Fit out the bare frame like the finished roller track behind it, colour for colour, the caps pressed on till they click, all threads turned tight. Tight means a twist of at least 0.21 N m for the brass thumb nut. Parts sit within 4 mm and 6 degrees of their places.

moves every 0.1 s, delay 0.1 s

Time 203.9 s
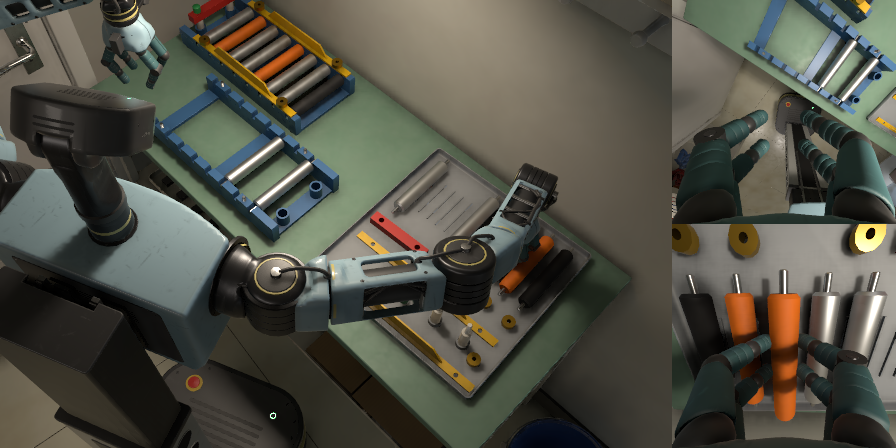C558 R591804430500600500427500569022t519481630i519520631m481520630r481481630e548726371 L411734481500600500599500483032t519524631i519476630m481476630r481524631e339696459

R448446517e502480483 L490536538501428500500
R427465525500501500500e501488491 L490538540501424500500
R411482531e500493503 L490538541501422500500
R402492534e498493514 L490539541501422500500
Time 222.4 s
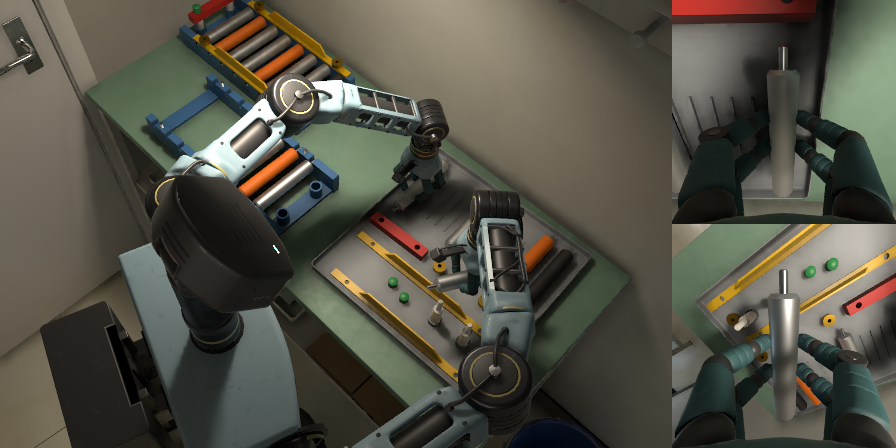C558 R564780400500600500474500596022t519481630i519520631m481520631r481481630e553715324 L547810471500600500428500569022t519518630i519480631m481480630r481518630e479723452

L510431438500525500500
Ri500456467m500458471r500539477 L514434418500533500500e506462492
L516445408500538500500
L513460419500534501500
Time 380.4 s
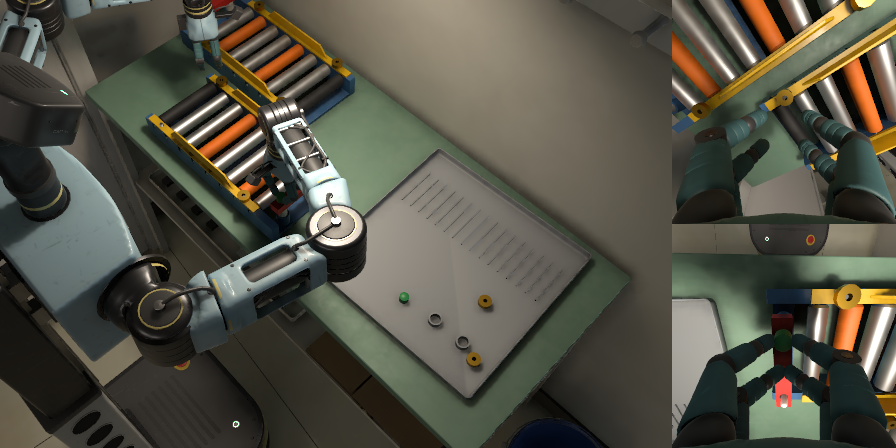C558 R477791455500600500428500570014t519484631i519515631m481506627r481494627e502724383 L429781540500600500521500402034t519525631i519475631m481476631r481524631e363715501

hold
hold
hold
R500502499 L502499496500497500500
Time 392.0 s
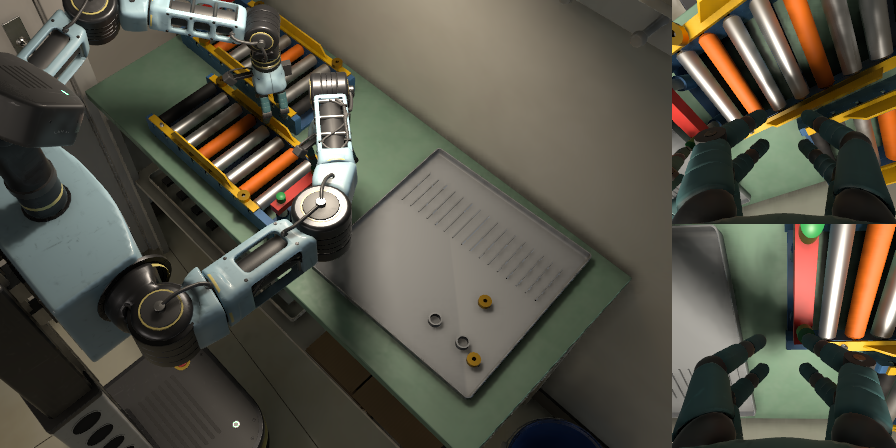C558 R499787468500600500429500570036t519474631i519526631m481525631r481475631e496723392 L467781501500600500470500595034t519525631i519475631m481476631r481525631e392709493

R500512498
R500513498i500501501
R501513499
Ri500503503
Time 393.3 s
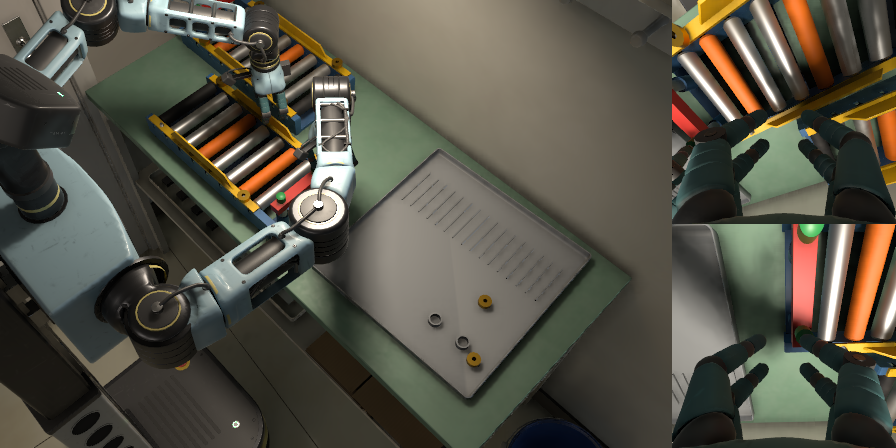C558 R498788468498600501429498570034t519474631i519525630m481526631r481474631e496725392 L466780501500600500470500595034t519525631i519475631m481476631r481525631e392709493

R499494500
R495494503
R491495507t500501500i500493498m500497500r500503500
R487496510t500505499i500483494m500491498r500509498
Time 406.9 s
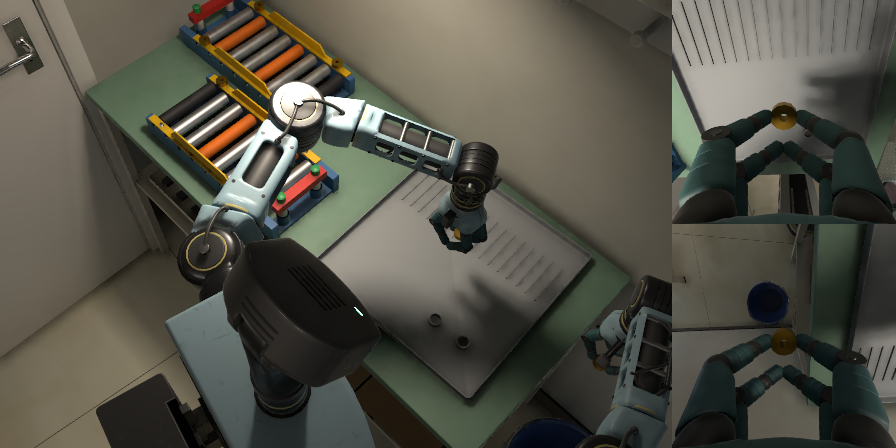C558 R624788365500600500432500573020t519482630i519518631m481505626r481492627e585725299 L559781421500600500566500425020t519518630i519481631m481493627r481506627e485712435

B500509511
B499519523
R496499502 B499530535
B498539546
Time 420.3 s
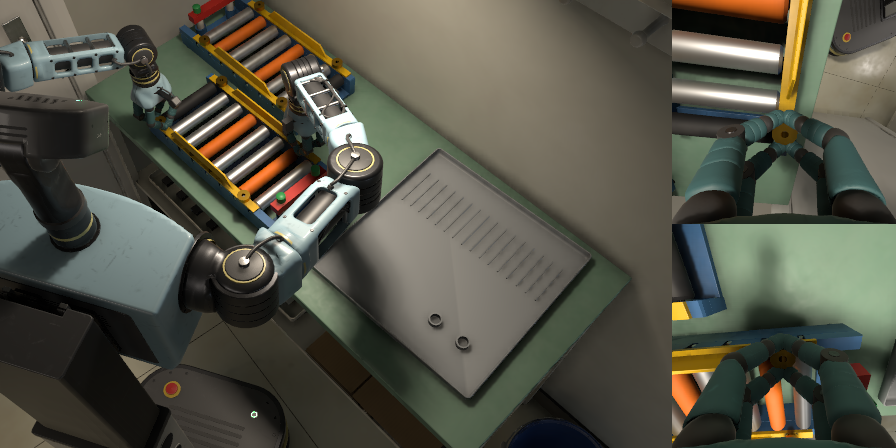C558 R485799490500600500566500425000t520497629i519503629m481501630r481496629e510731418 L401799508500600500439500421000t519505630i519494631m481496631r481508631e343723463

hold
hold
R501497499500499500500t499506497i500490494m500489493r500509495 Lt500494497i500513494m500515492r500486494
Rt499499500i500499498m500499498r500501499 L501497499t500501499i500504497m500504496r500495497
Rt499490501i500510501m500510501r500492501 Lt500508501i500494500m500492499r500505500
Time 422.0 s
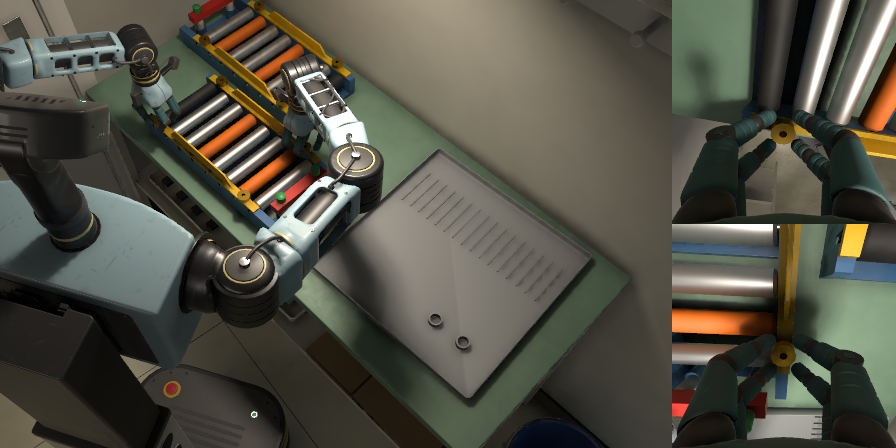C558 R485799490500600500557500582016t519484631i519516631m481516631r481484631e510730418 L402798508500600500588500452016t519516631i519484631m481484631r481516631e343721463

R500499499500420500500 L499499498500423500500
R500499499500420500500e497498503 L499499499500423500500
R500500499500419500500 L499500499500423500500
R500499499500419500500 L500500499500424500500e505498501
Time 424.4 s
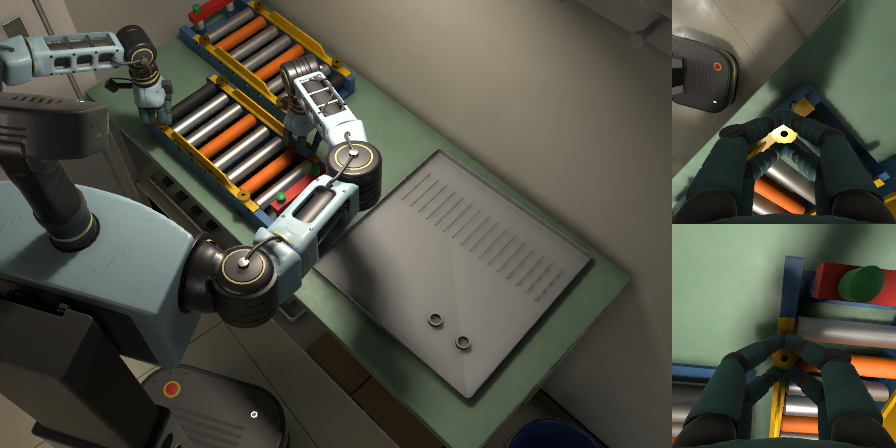C558 R485799490500600500430500428000t519495631i519507631m481507630r481495630e510729418 L401799508500600500510500600000t519502629i519496630m481498629r481504629e344719463

R501499498500580500500 L501499499500578500500e502503501
R501499498500580500500 L501499499500578500500
R501499498500580500500 L501499499500578500500
R501500498500580500500 L501499499501578500500i500515492m500513493
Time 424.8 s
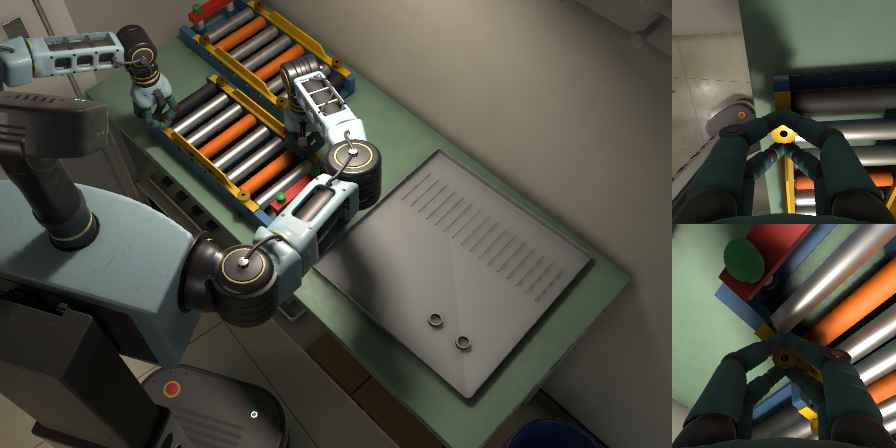C558 R485799490500600500400500508000t519495631i519507631m481507630r481495629e509729418 L401799508500600500581500558000t519501629i519496630m481498630r481503629e343720463

R501500498501580500500 L501499499501578500500
R501499498501580500500e500501500 L501499499500578500500
R501499498501580501500 L501499499500578500500
R501499499500580501500 L501499499500578500500e502501501
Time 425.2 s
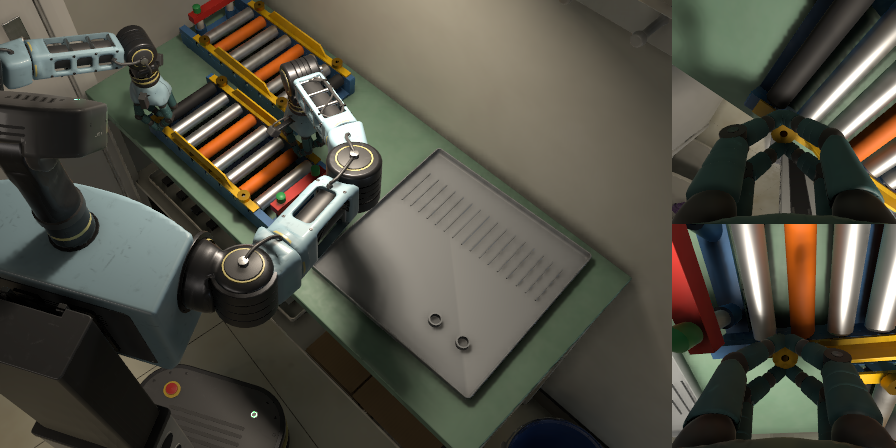C558 R485799490501600500443500582000t519496631i519507631m481507630r481496629e510730418 L401799508500600500597500477000t519501629i519496630m481498630r481503629e343721463

R501499499500581501500 L501499499500578500500
R501500499500581500500e497500502 L501499499500578500500
R501500498500580500500 L501499499500578500500
R502499498500580500500 L501499499500578500500
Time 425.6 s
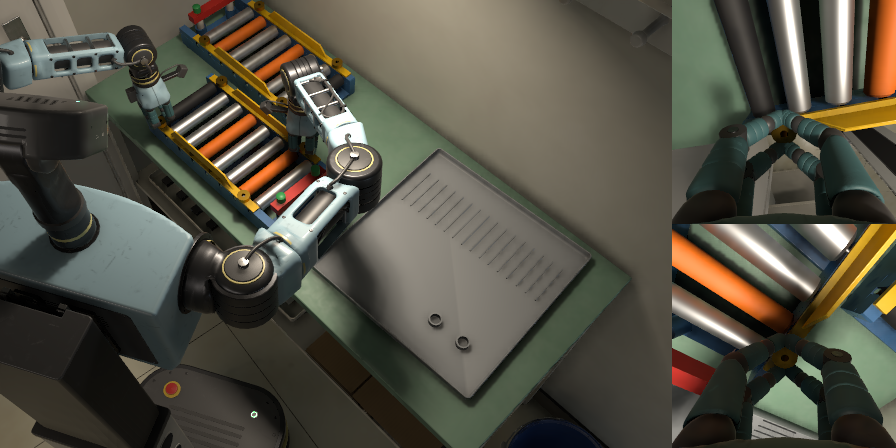C558 R485799490500600500527500596000t519496631i519507631m481507630r481496629e510731418 L401799508500600500546500411000t519502629i519496630m481498630r481504630e343721463

R502499498500580500500 L501499499500578500500
R502499498500580500500e499499501 L501499499500578500500
R502500498500580500500 L501499499500574500500r500486493
R502500498500581500500 L501499498500554500500
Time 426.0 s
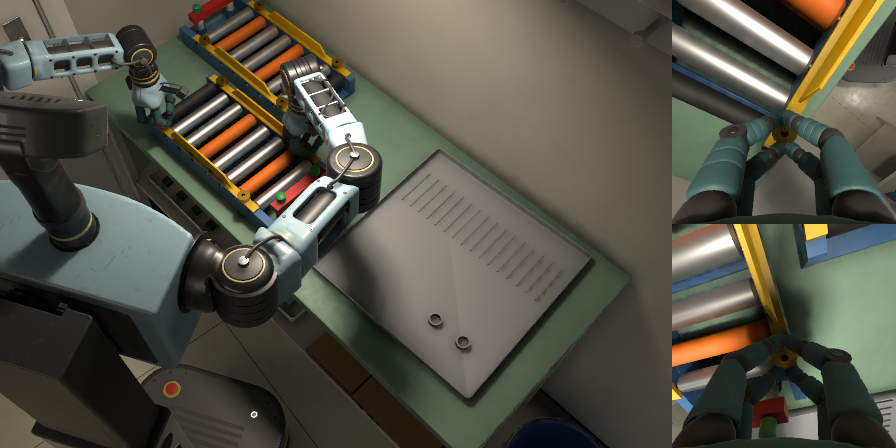C558 R485799490500600500586500551000t519496631i519507631m481507630r481496629e510731418 L401799508500600500473500404000t519502630i519496630m481498629r481505630e343722463

R502499498500581500500 L501499498500531500500
R502499498500581500500
R502499498500576500500e499501500 Lt499496498i500510495m500507496r500490495
R502499498500556500500
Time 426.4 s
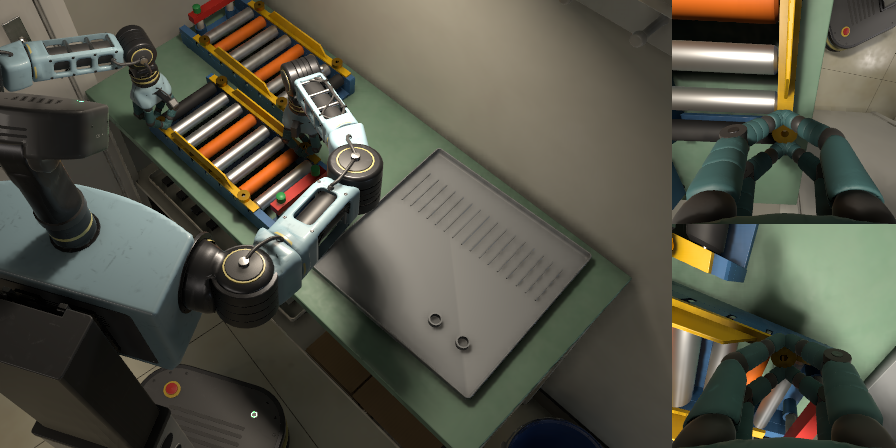C558 R485799490500600500590500455000t519495631i519506630m481504629r481498628e510731418 L401799508500600500432500426000t519502630i519496630m481499629r481505630e342723463

hold
hold
hold
hold
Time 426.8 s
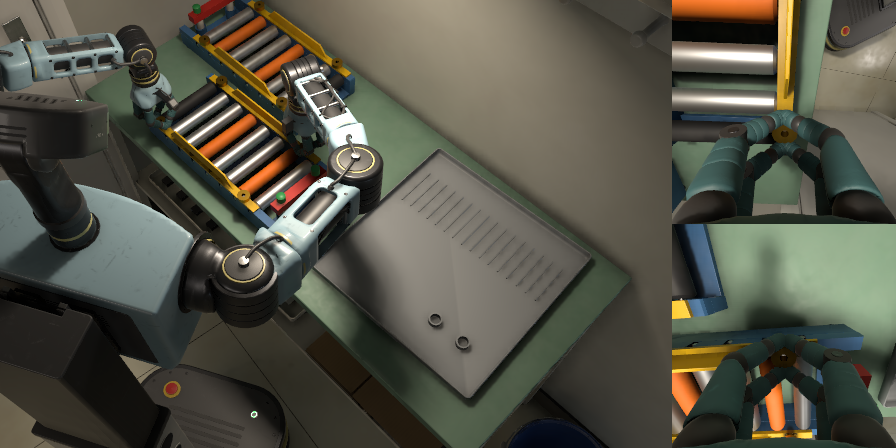C558 R485799490500600500567500426000t519496631i519506630m481504629r481498628e510731418 L401799508500600500432500427000t519502630i519496630m481498629r481505630e342723463

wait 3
L502499498
hold
hold
R502499498500500500500r500509495 L502498498t499495498i500511495m500508496r500490495
R502498498t499505497i500491496m500496498r500504498 Lt499500499i500505497m500503498r500495497
Rt499496499i500501499m500505501r500494501 Lt499508501i500495500m500493501r500504500
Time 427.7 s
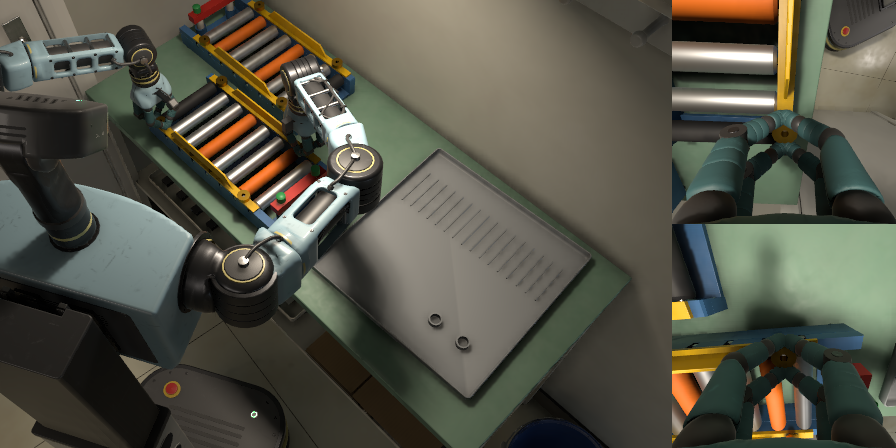C558 R485799490500600500566500425000t519495631i519506630m481504629r481498628e510731418 L401799508500600500432500426000t519502630i519496630m481498629r481505630e342723463

R502498498500496500500t499490500i500509500m500511502r500487502 L502498498500496500500t499513501i500489501m500486502r500510501
R501498498500475500500t499490501i500510501m500512503r500486503 L502498498500477500500t499513501i500488501m500485502r500511501
R501499498500452500500t500491501i500509501m500510502r500487502 L502498498500454500500t500510501i500489501m500487501r500511501e506497502
R500500498500433500500t500496501i500504501m500505501 L501499498500435500500t500504500i500495500m500493500r500508500
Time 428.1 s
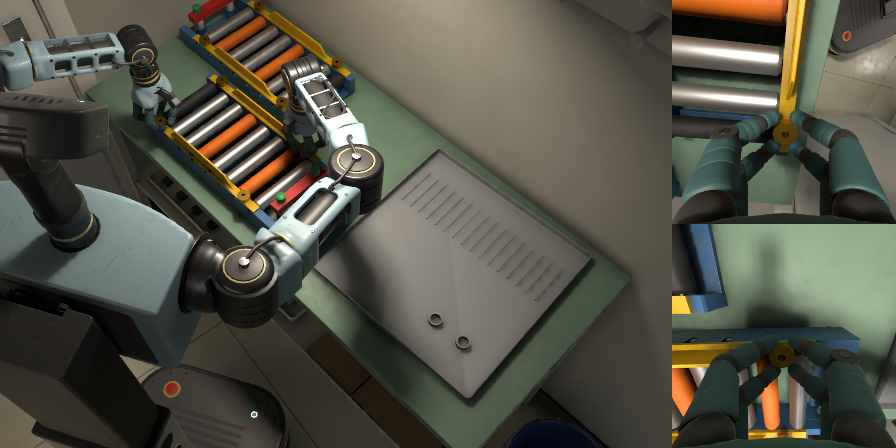C558 R485799490500600500575500434012t518486631i519514631m481513631r481487631e510731418 L402799508500600500441500419012t518515631i519487631m481486631r481514631e343722463

R500500499500424500500t500499500m500502500r500498500e498497501 L500499499500426500500t501500500i500499500m500499500r500505500
R500499499501421500500r500501500 L499499499500424500500t500499500r500500501
R500499499501420500500r500502500 L499499499500423500500t500499500r500497500
R500499498500420500500 L499499499500423500500
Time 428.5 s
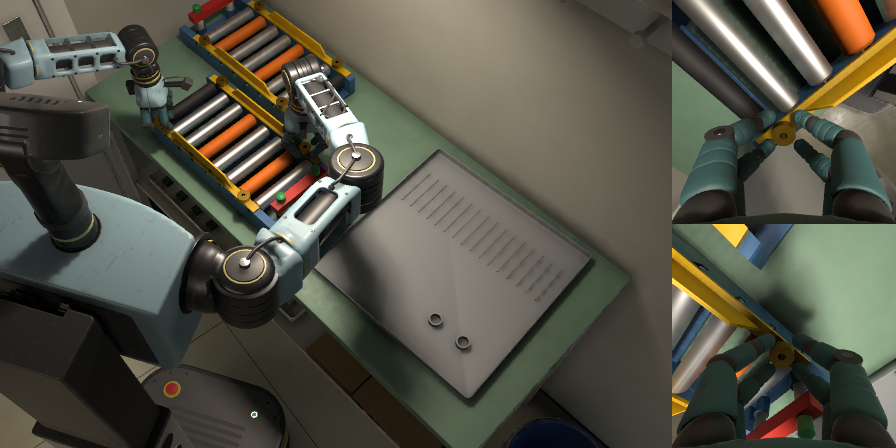C558 R485799490500600500600500509017t518483631i519516631m481517631r481483631e510730418 L402799508500600500516500401017t519517631i519484631m481483631r481519631e343721463

R500499498500420500500e497500503 L500499499500422500500
R500499499500420500500 L500499499500422500500
R500499499500420500500 L500499499501422500500
R499499499500420500500e497499502 L500500499501423500500
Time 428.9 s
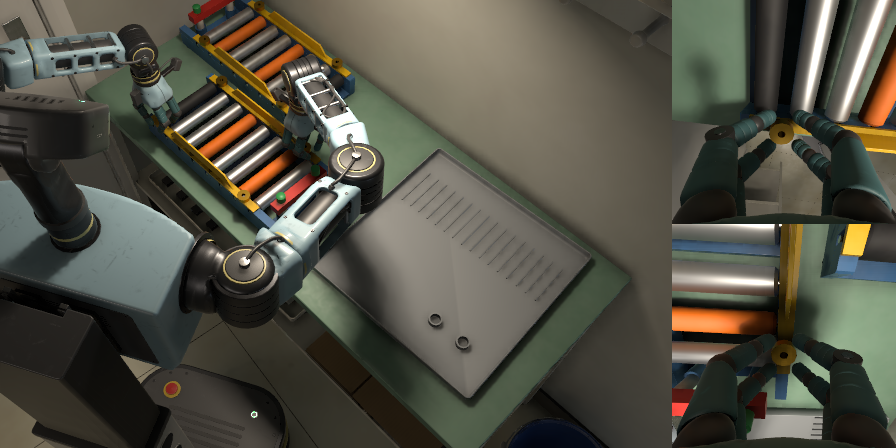C558 R485799490500600500556500583016t518484631i519516631m481517631r481484631e510730418 L402799508500600500585500447016t519516631i519484631m481483631r481516631e343721463

R499499499500420500500m500499500 L500499499500423500500
R500499499500420500500 L500499498500423500500e504497501
R500500499500421500500 L499499498500422500500
R500500498500421500500 L499500499500422500500
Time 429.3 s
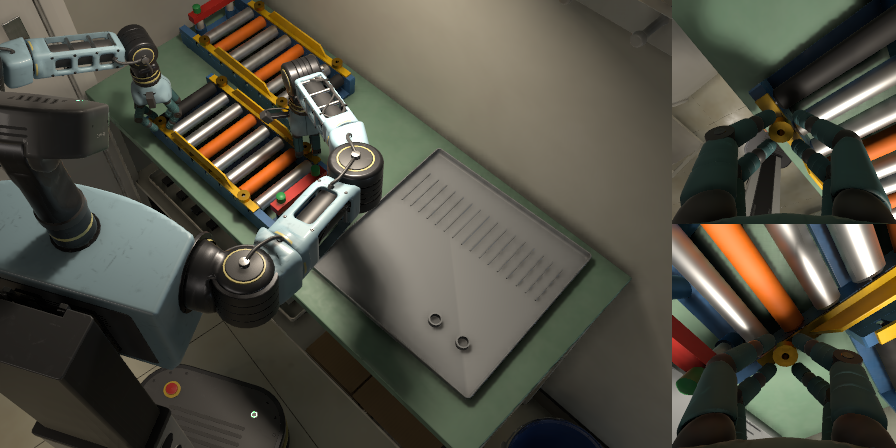C558 R485799490500600500472500596016t518484631i519516631m481516631r481484631e510730418 L402798508500600500596500529016t519516631i519484631m481483631r481516631e343720463

R500500498500420500500e498500502 L500500499500422500500
R500499498500420500500 L500499499500422500500e504496500
R500499499500420500500 L500499499500423500500
R500498499501420500500 L500499499500423500500
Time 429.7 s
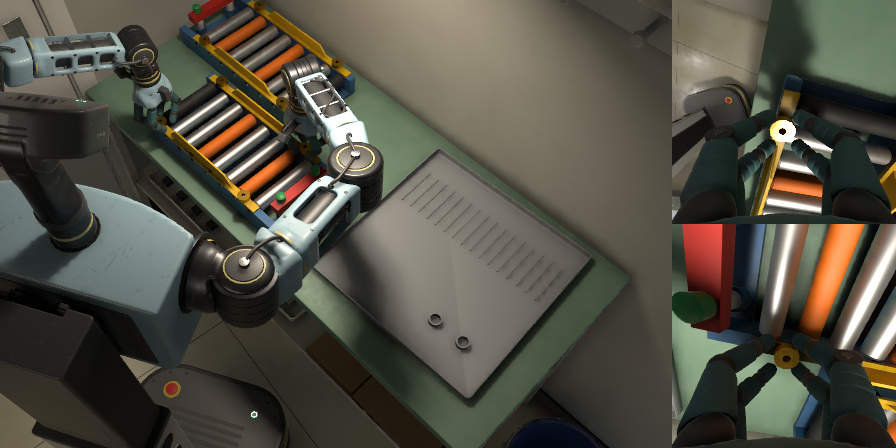C558 R485799490500600500408500540016t518484631i519516631m481516631r481484631e510730418 L402799508500600500541500591016t519516631i519484631m481483631r481516631e344720463

R500499499501420500500e498497503 L500499498500423500500t500495500i500505500m500505500r500495500
R500499499500420500500 L500499499500422500500
R500499499500420500500t500505500i500494500m500495500r500505500 L500499499500422500500t500495500i500505500
R499500498500420500500 L500499499500422500500t500501500i500505500m500505500r500495500
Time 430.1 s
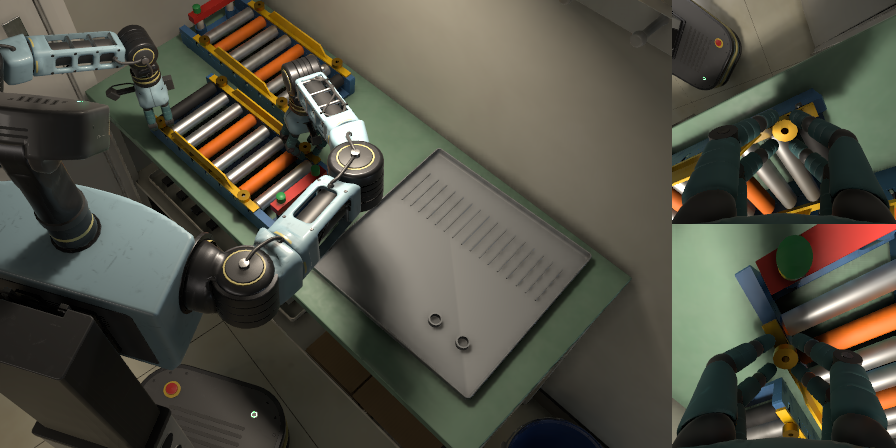C558 R485799490500600500411500455016t518484631i519516631m481516631r481484631e510729418 L402799508500600500458500591009t519513631i519488631m481487631r481513631e344718463

R499500498501420500500t500505500i500494500m500495500r500505500 L500499498500426500500t500501500i500505500m500505500r500495500e505497501
R500500498501420500500t500505500i500494500m500495500r500505500 L500500498500446500500i500499500
R501499498501424500500t500505500i500494500m500500499r500505500e498497503 L500500499500473500500i500498500m500505500r500495500
R501500499500444499500t500505500i500494500m500501500r500501500 L500500499500511500500t500498500i500502500m500501500r500499500
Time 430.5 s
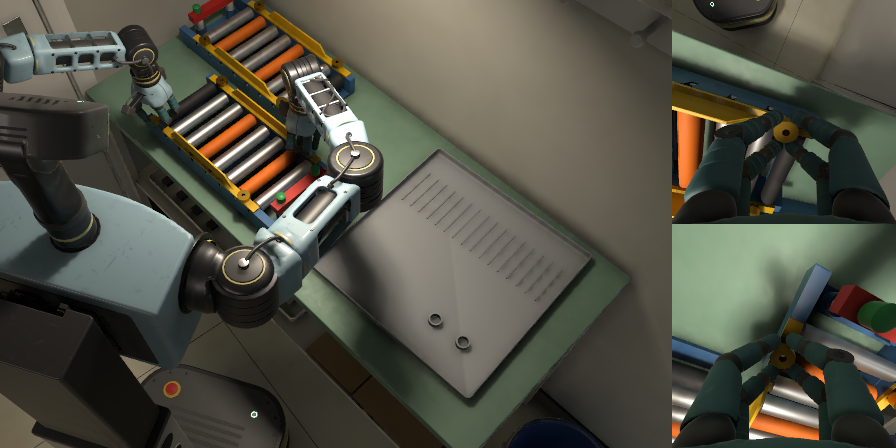C558 R485799490499600500477500403002t518490631i519509632m481510631r481488632e510729418 L402799508500600500408500540007t519514631i519491631m481492631r481508631e345717463

R500500499500472499500t500502499i500497498m500497499r500505498 L500500499500543500500t500494498i500509497m500506497r500494497
R500500498500511500500t500506497i500491495m500489496r500511495 L500500498500564500500t500493497i500511496m500508496r500492496
R500500498500544500500t500509495i500485492m500483493r500517492 L500500499500573500500t500494497i500511495m500509495r500491495
R501500499500566500500t500507497i500488495m500488496r500513495 L500500499500576500500t500494498i500511495m500511495r500489495
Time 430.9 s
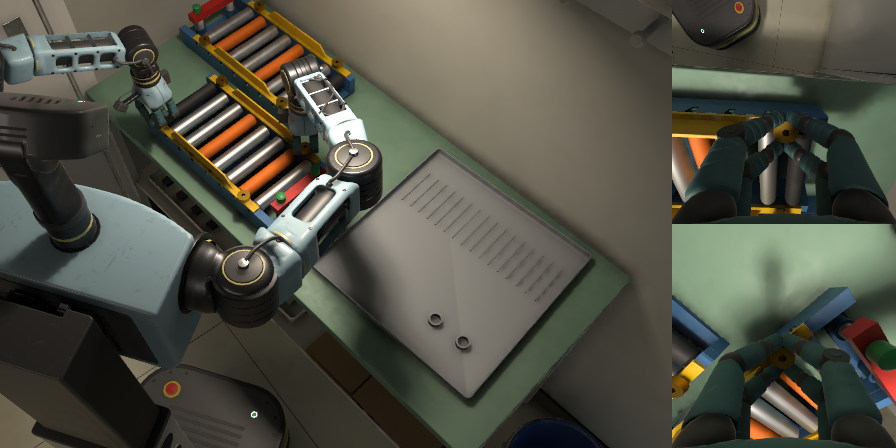C558 R485799490500600500503500400000t518493631i519505631m481506630r481492631e510729418 L402799508500600500432500574000t519509630i519494630m481494630r481506631e345718464

R501499499500576500500t500508496i500488494m500490496r500511495 L501499500500578500500t500494497i500512494m500512494r500487494e502503500
R502499498500580500500t500509496i500486493m500490495r500511495 L501499500500578500500t500493497i500513493m500513493r500486493
R502500498500581500500t500510495i500485492m500488494r500512494e499499500 L501499500500578500500i500514493m500514493r500485493
R502500498500581500500 L502499499501578500500r500486493
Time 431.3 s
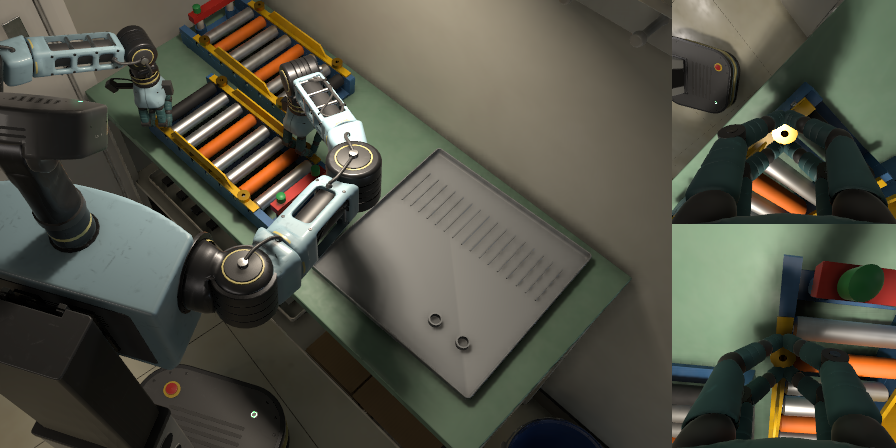C558 R484799490500600500430500428000t519493630i519505630m481503629r481496629e510730418 L401799508500600500510500599000t519506628i519496629m481496629r481504629e344719463

R502499498500581500500 L502498499501578500500
R502499498500581500500 L502498499501578500500
R502499497500581500500e499500501 L502498499500578500500
R502499497500581500500 L502498499500578500500
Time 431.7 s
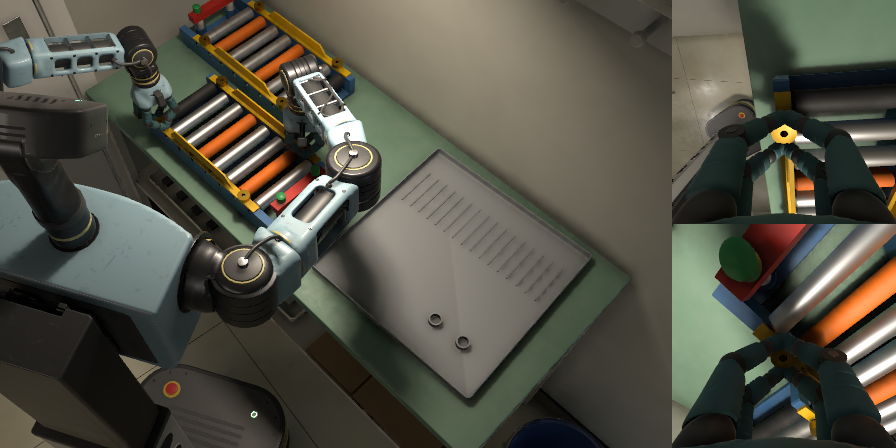C558 R484799490500600500400500508000t519496629i519502629m481503629r481497629e509730418 L401799508500600500582500558000t519505628i519496629m481497629r481503629e344720463

R502499497500581500500 L502498499500578500500e503502501
R502499497500582501500 L502498499500578500500
R502499497500582501500t499507497 L503499499500578500500
R502499497500581500500e499502499 L503499499500578499500
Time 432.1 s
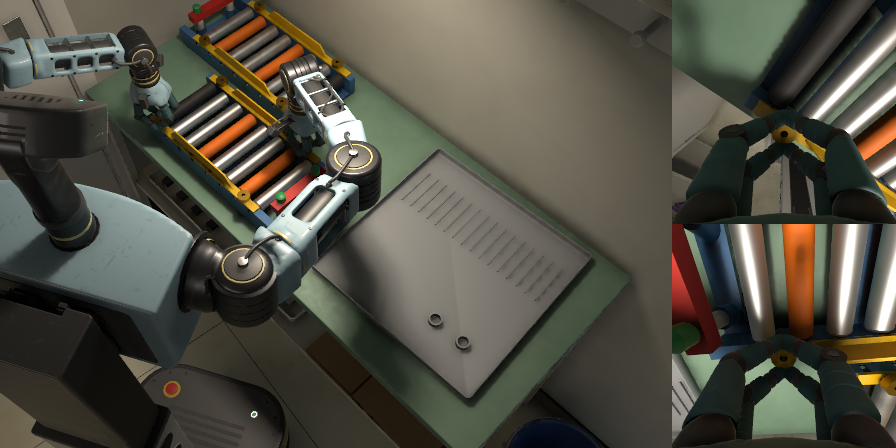C558 R485799490500600500443500582000t519496629i519502629m481504629r481497629e510730418 L401799508499600500597500476000t519505628i519497629m481497629r481503629e343721463

R502499497500581500500 L503498499500578499500t499496499
R502499497500581500500e499498501 L503498499500578499500
R502499497500581500500 L503498498500578500500i500512494
R501499497500581500500 L503499498501578500500i500513494m500512494r500488494e503502501
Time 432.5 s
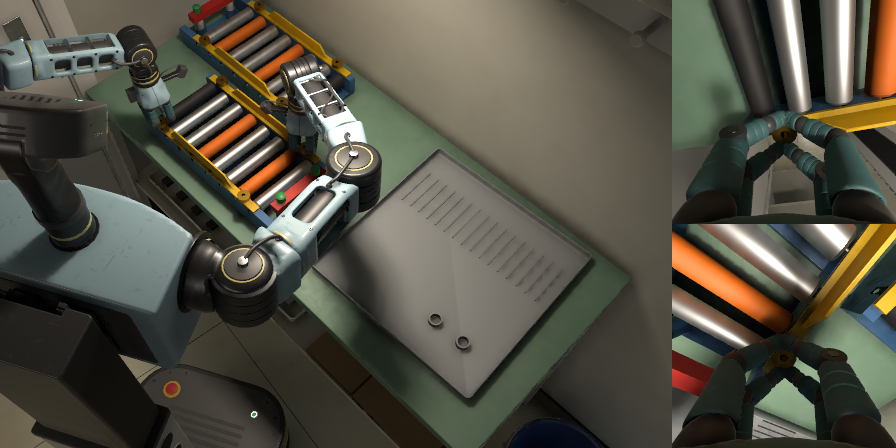C558 R485799490500600500527500596000t519496629i519502629m481504630r481497629e510730418 L401799508500600500546500411000t519505628i519497629m481497629r481503629e343722463

R501499497500581500500 L503499498500578500500
R501499497501581500500 L503499498500578500500t500495498
R501499497501581500500t499508496 L503499498500574500500m500512494
R501499497501581500500e499501500 L503499498500555500500
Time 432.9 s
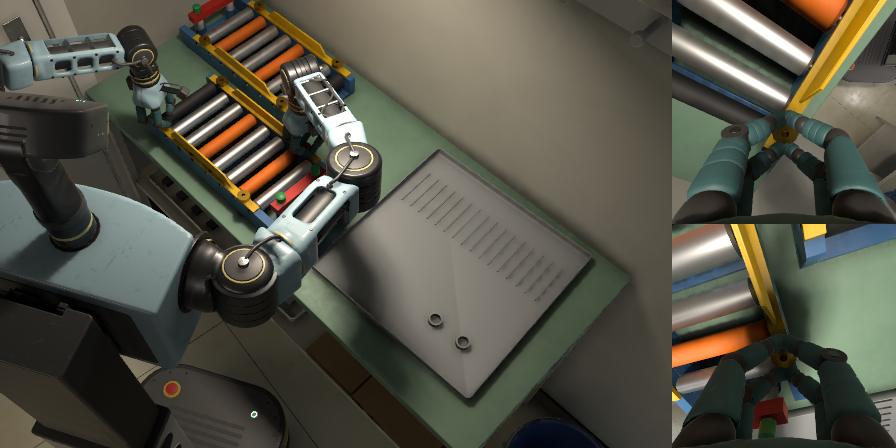C558 R485799490500600500591500541000t519496630i519502629m481504630r481497629e510730418 L401799508500600500463500407000t519505629i519499629m481497629r481503630e343722463

R501499497500581500500 L502499497
R501499497500581501500
R501498497500577501500e499499501
R501498497500557500500
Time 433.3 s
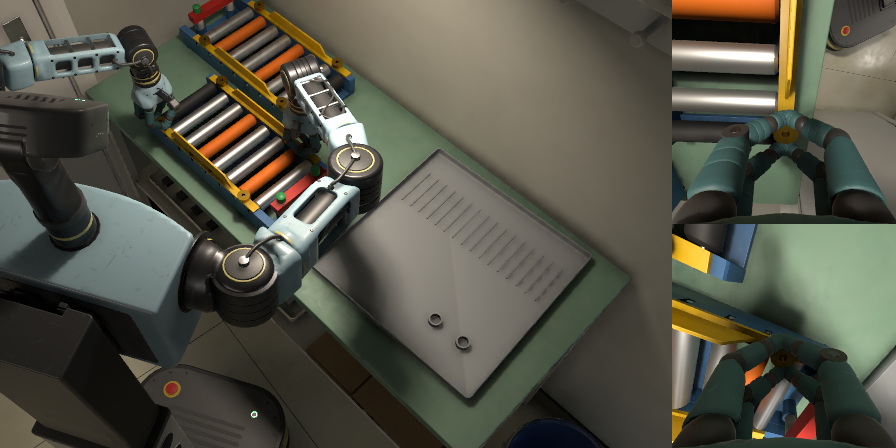C558 R485799490500600500589500455000t519495630i519502629m481503629r481497629e510731418 L402799508500600500432500427000t520505629i519499629m481498629r481504630e343722463

R501498498500533500500 Lm500512494r500486493
hold
L502499497500500500500
Rt499506498i500492497m500493497r500506497
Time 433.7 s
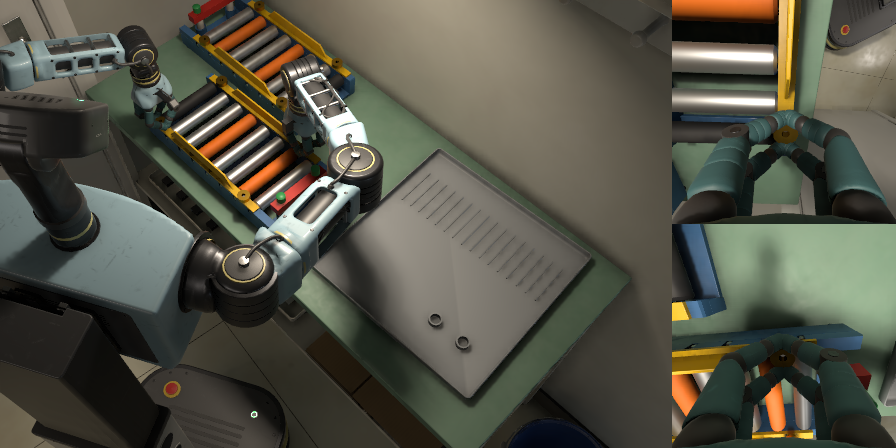C558 R485799490500600500566500425000t519495630i519502629m481503629r481497629e510731418 L402799508500600500432500427000t520505629i519499629m481498629r481503630e343722463

Lm500513493
Rt499504498i500494497m500495497r500505497 Lt499496498i500510495m500511495r500488494
R501498498t499498499i500502499m500502499r500498499 L502498497t499502500i500500498m500501498r500498497
Rt499491501i500511501m500510501r500490502 Lt499508502i500489501m500490501r500509500
Rt499489502i500514502m500512502r500488502 Lt499510502i500485502m500486502r500513501
R501498498500487500500t500490501i500514502m500512502r500488502 L501498497500487500500t499510502i500485502m500486502r500513502
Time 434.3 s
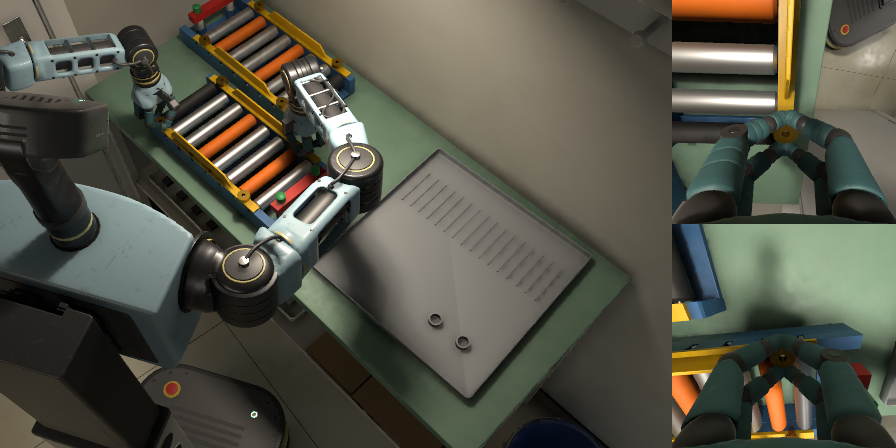C558 R485799490500600500565500424000t519492630i519504629m481506629r481494629e510730418 L402799508500600500431500427000t519508629i519497629m481496629r481505629e343722463

R501499498500463500500t500495500m500507501r500490501 L501498497500464500500r500511502
R500499499500441500500t500499500i500503500m500503500r500496500 L500499498500443500500t500502500i500497500m500497500r500508501
R500499499500428500500r500501500 L500499499500430500500r500503500e504498501
R499499499500423500500r500502500 L500500499500425499500t500499500i500501500m500501500r500499500
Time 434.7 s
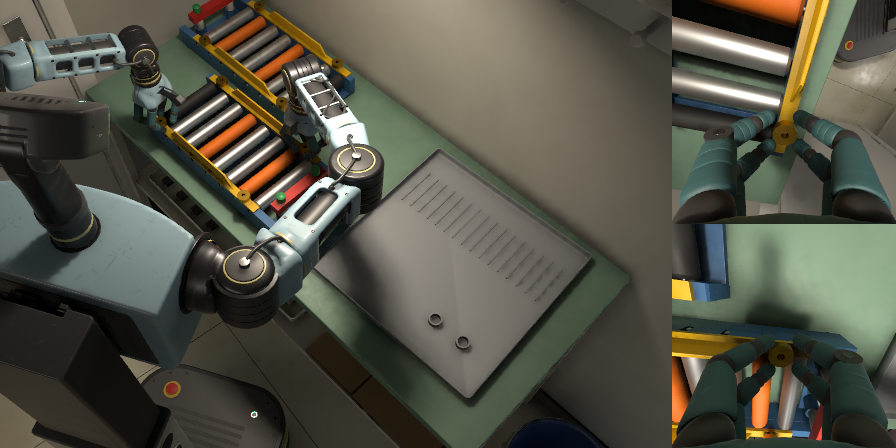C558 R485799490500600500585500447017t519483631i519517631m481517631r481482631e510731418 L402799508500600500455500411018t518517631i519483631m481483631r481518631e343722463

R499500498501421500500e499498502 L500499499501423500500r500497500
R499500498501420500500i500499500 L499499499501422500500r500497500
R500499499501420500500 L499499499500422500500
R500499499500420500500 L500499499500422500500
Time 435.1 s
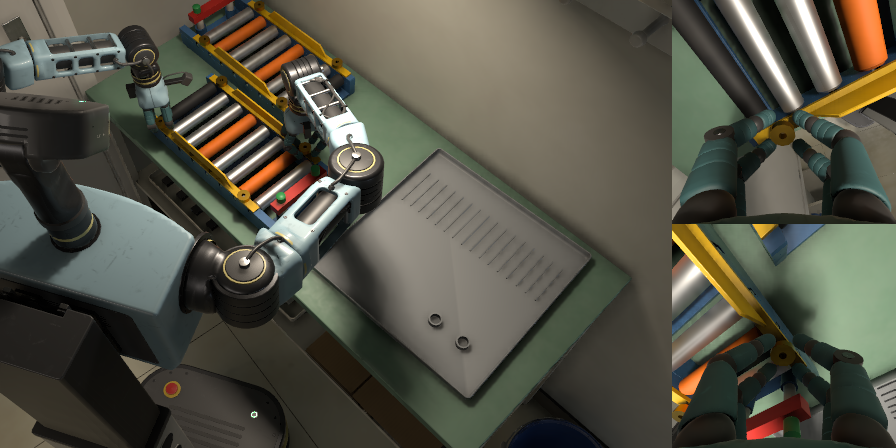C558 R485799490500600500596500529016t518484631i519517631m481517631r481484631e510730418 L402799508500600500536500407016t518516631i519484631m481484631r481517631e343722463

R500499499500420500500e497498503 L500499499500423500500e503497502
R500500499500420500500 L500499499501423500500
R500499499500420500500 L500499499501423500500
R500499498500420500500 L500500498500422500500
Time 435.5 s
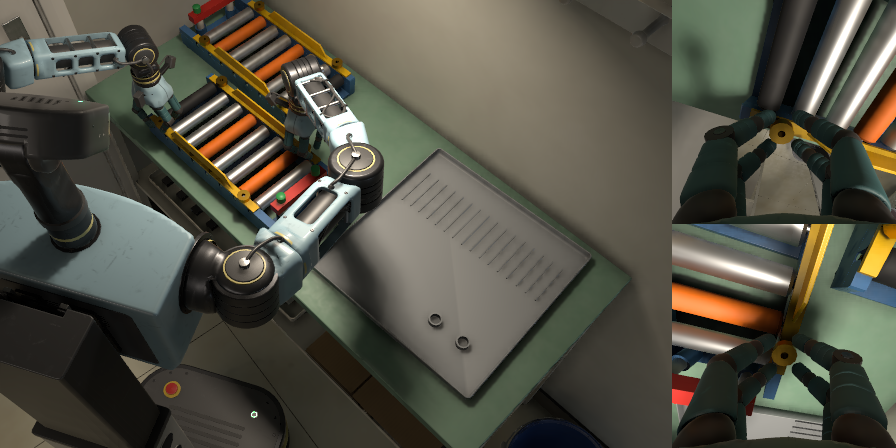C558 R485799490500600500538500592016t518484631i519516631m481517631r481484631e510730418 L402799508500600500594500466016t518516631i519484631m481484631r481516631e344721463

R500499498500420500500e498500501 L500499499500422500500
R500499498500419500500 L500499499500422500500
R500499499500419500500 L500499499500422500500
R500499499500420500500e497498502 L500499499500422500500e504496501
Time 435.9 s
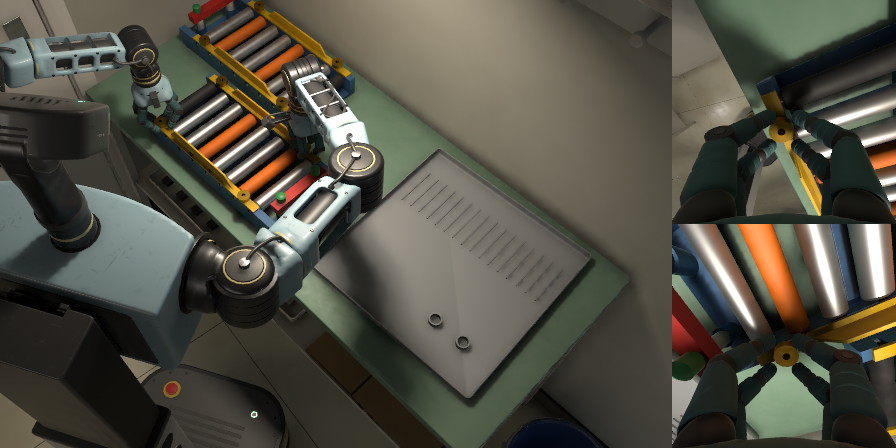C558 R485799490500600500453500588016t518484631i519516631m481517631r481484631e510730418 L402799508500600500587500549016t518516631i519484631m481484631r481516631e344720463

R500500499500420500500 L500499499500423500500
R500499499501420500500 L500499499500423500500
R500499499501420500500 L500500498500423500500
R500499499501420500500e498500502 L499500498500422500500t500495500i500505500m500505500r500495500
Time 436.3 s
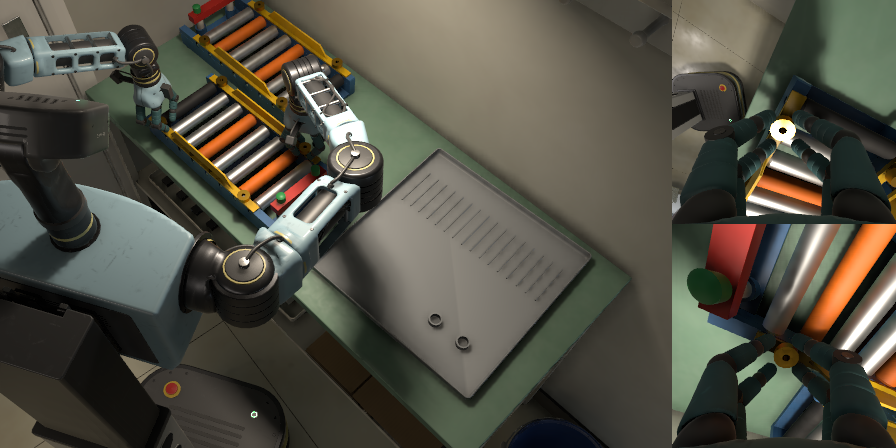C558 R485799490500600500402500520016t518484631i519516631m481517631r481484631e510730418 L402799508500600500521500598016t518516631i519484631m481484631r481516631e344719463

R500499499500420499500 L499500498500422500500
R500499499500420499500t500506500i500494500m500495500r500505500 L499499499500422500500t500495500m500505500r500495500
R499499498500420499500e498499501 L500499499500422500500t500500499i500505500m500505500r500495500
R499500498500420500500t500506500i500494500m500495500r500505500 L501499499500435500500t500501499i500505500m500505500r500495500e506497501
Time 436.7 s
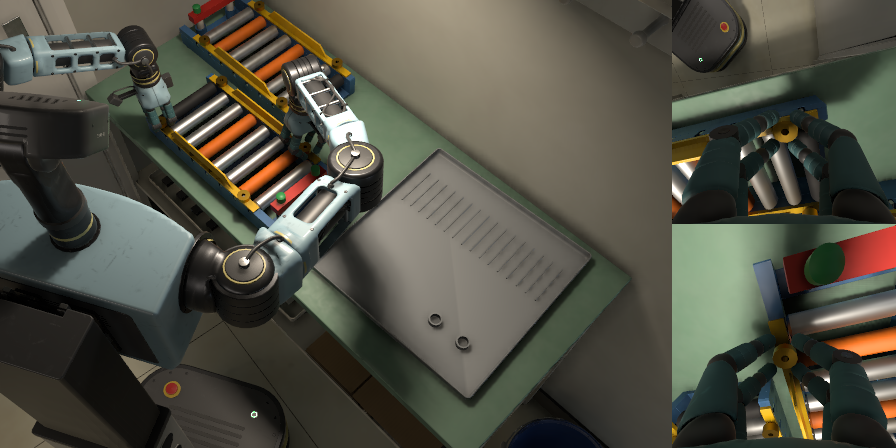C558 R485799490500600500422500437014t518485631i519515631m481516631r481485631e510729418 L402799508500600500440500580009t518513632i519488631m481488631r481512631e344718463

R500500498500420500500t500506500i500494500m500501500r500505500 L501500499500458500500m500505500r500495500
R501500499500433500500t500506500i500494500m500501500r500501500 L500500499500492500500i500501500
R500500498500456500500t500502499i500498499m500499500r500503499 L500500499500528500500t500495498i500505497m500505497r500495497
R500500498500491500500t500505497i500493496m500490497r500510496 L500500498500555500500t500490496i500510495m500510494r500490494
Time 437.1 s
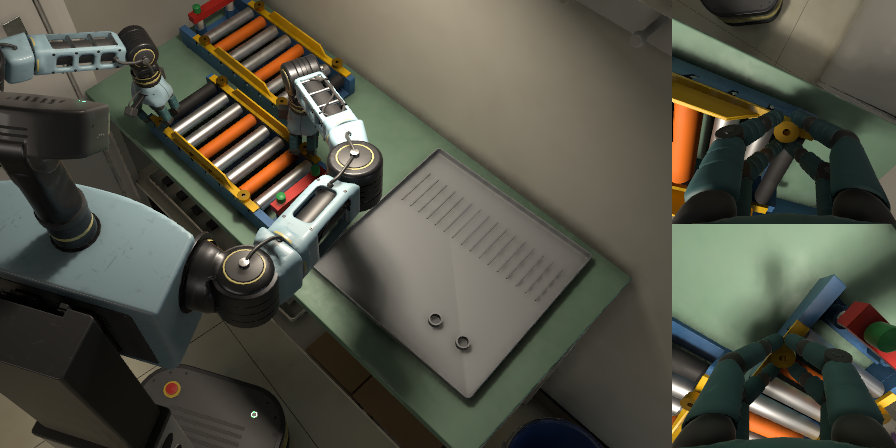C558 R485799490500600500497500400000t518493632i519508632m481513631r481488632e510729418 L402799508500600500407500537007t518515631i519492631m481493631r481508632e345717464

R500500498501529500500t500509495i500486493m500484494r500516493e499500501 L500500499500570500500t500491497i500511495m500510494r500489494
R500500499501557500500t500508497i500488495m500487496r500514495 L500499500500575500500i500512494m500511494r500488494
R501500499500572500500t500508497i500488495m500490496r500513495e498498501 L501498500500577500500t500494498i500511495m500509496r500489495
R502500498500578500500t500509496i500487494m500491496r500511495 L501498500501578500500t500494498i500512494m500510495r500488494
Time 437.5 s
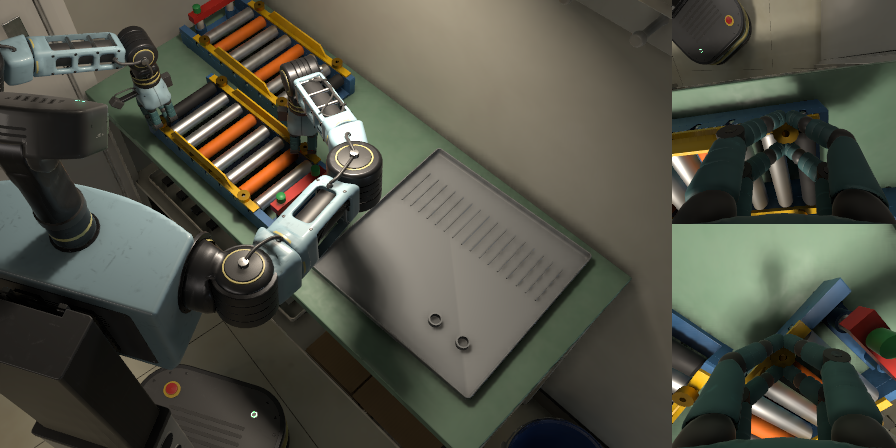C558 R485799490500600500487500401000t519494630i519505630m481504629r481495629e510729418 L402799508500600500449500586000t519508629i519495629m481497628r481504629e344718464

R502500498500580500500t500511495i500485493m500489495r500512494 L501498500501578500500
R502500498500581500500i500485492e498503501 L502498500501579500500t500494498i500512494m500511495r500488494e502502500
R502500498500582501500 L502498500500578500500
R502500497500582501500e499500501 L502498499500578500500i500512494m500512494
